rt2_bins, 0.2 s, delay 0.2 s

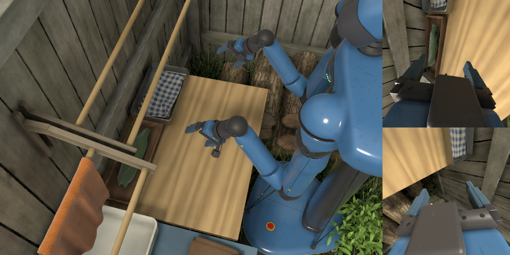R 514 -260 210, 67 1 -74, 74 11 67, 94. L 473 170 210, 67 0 -74, -74 -10 -67, 94. Base. Camera 152 812 1423, 25 -47 -85, -91 -41 -5

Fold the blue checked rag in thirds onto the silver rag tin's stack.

1 128 128 128 128 128 128 0 128 128 128 128 128 128 1 128 128 128
